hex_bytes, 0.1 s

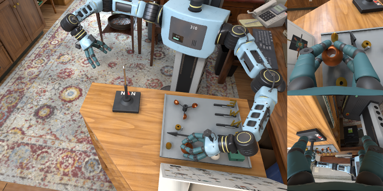R -216 665 850, 61 76 -21, 33 0 94, 112, tips 19 -66 131, 19 66 131, -19 66 131, -19 -66 131. L 181 747 385, -81 53 24, 28 0 96, 4, tips 18 5 130, 19 -15 133, -19 -33 134, -19 22 133. Base. Camera 1584, 1 75 66, 100 -1 0

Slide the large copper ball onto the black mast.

8008008008008008000008008008008008008008008008008008008007D580482D8017BB800FFF800800800800800800800800800800800800800800800
